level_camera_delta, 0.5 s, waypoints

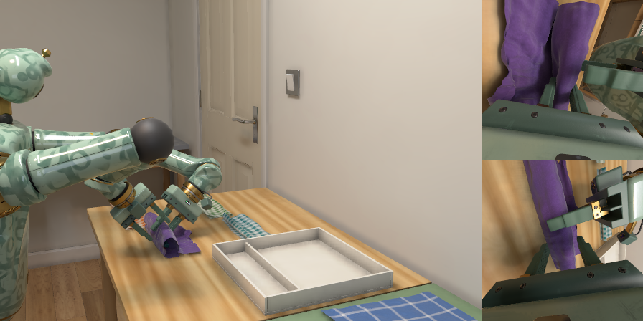R -227 461 1288, 55 76 34, 70 -65 30, 55. L -228 485 1333, -63 68 -38, -62 -73 -28, 26. Base. Camera 521, 0 21 98, 100 1 0

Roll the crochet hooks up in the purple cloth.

R507511503 L500500500500500500498 B500500500
